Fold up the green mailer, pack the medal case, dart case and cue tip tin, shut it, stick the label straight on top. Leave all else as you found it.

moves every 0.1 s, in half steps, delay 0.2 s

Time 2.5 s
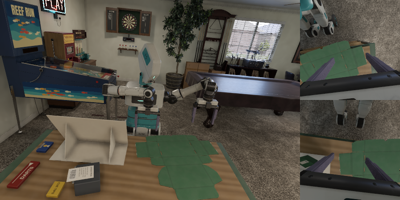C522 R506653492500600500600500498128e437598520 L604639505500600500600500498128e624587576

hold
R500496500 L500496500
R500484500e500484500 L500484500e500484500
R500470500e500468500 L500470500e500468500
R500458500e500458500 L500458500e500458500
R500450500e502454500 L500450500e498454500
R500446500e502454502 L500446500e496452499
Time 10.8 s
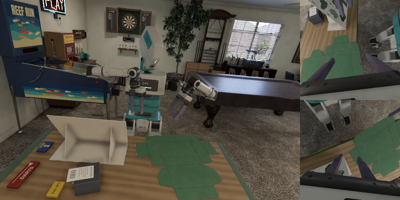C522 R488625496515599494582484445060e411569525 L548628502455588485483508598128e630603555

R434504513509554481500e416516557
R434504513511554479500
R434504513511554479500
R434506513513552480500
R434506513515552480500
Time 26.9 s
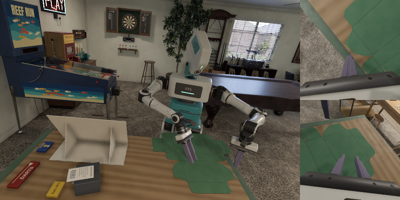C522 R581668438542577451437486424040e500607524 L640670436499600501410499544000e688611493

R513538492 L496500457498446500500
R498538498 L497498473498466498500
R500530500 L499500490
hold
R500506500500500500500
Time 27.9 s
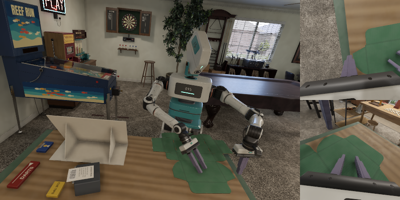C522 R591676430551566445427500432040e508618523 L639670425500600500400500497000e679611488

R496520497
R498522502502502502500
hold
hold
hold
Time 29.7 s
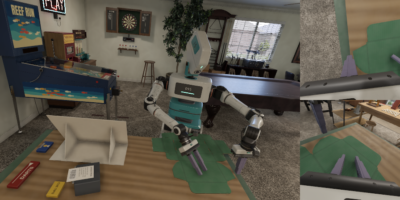C522 R590676427550565443425500433040e510619523 L639675430500600500400501495000e682613491

hold
L494502499
L488502498
L486504496
L490504497
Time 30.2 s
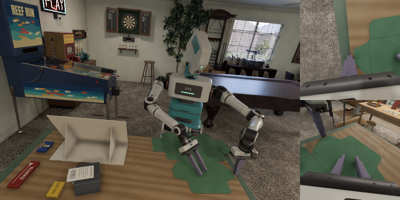C522 R590676427550565443425500434040e510619523 L639679431500600500400500495000e684615492

hold
L494502497
L494498497500500500500
L494494497
L494490497499500504500
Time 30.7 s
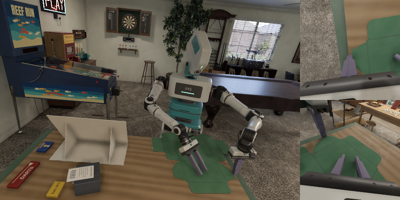C522 R590676427550565443425500434040e510619523 L638679431500600500400500495000e682615491

L492488497499500506500
L492486497499500510500
L490484497498500514500
L488482496499502520500
L486482498499502524500
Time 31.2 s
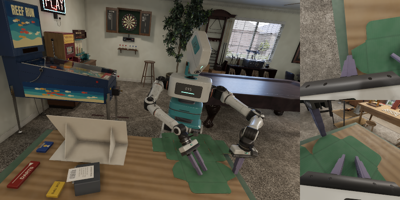C522 R590676427550565443425500433040e510619523 L637676431496600500400496494000e684614491

L482480498498500528500
L478478497498500532500
L474478497497502534500
L472480496497502534500
L470482496498500530500
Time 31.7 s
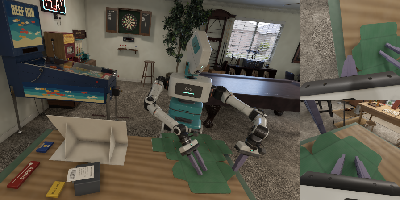C522 R590676427550565443425500433040e510619523 L635670431473596498404473494000e690615495

L470486498499500526500
L468494498499500520500
L466502497500500512500
L462512497501500506500
L462518497
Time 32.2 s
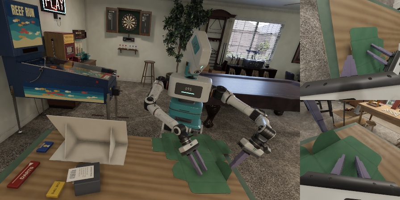C522 R590676427550565443425500434040e510619523 L628665430452587497413451495000e694616499

L474510497
hold
hold
hold
L546494504501502510530
L590482508499502522500
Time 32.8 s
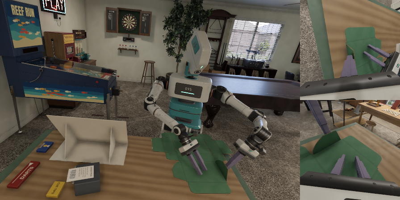C522 R590676427550565443425500434040e510619523 L622667430450587497413450495000e692618497

L582474505499500540500
R495516507504498503500 L544476502498500548500
R482488528504494501500 L519486496498500532500
R472460557502490500500e429468519 L504496499500500512500
R467454584497482496500 L498498502
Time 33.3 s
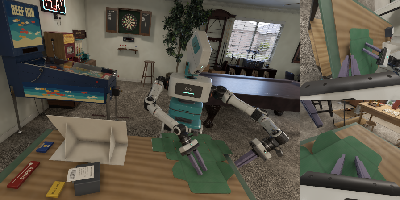C522 R590676427551565444426500433040e509619523 L637662432429571496429429496019e702618507

R461476608497476492500
R458494616497472490500
R460498618495472489500
R462498620495472489500
R462498620493472489500
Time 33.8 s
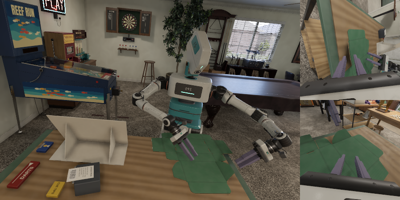C522 R581669451563561452438502422040e485617535 L638661431425567496434425496030e703619508

R460498620493470489500
R460500620494472487500
R462512616492474487500
R466526606491476489500
R477530570495482491500
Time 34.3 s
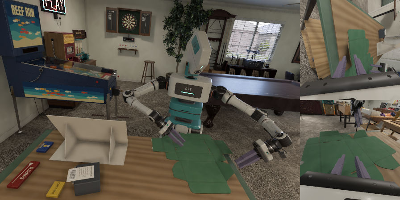C522 R570668483579551466459502409040e467623561 L638661431426567496433425496030e703619508

R490530531
R499530510
R501528504
R499526504
L500502498
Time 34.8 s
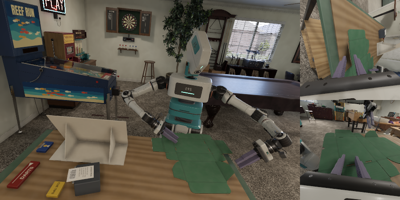C522 R565675498585545473470500405040e464629575 L638661431426567496433426496030e703619508

R496526503
hold
R495526505503498506500 L496504497
L482520496499500504500
L466536496499500508500
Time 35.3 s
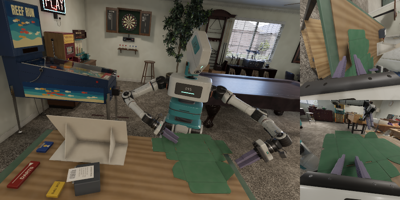C522 R565675498586542473470500405040e464631576 L638661432426567496433426496030e703619508

L462536495
L466530496
L468526498
L472524498
L484516498
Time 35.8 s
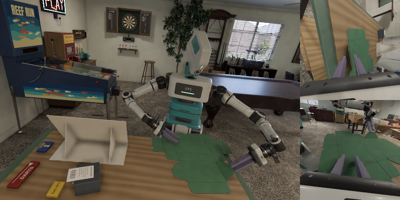C522 R565675498587542473471500404040e464631576 L630668431423564496436423497030e700623506

L494506497
hold
hold
L500500498500500500470
hold
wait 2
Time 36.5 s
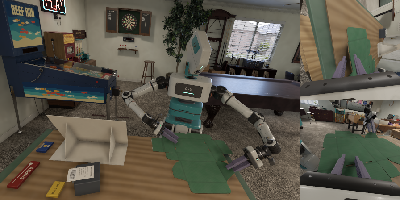C522 R565675498587542474471500404040e464631576 L626672431423564496436423497030e698625506

hold
hold
L498496500498500500500
L498488500494500501500
L499474504490500501500
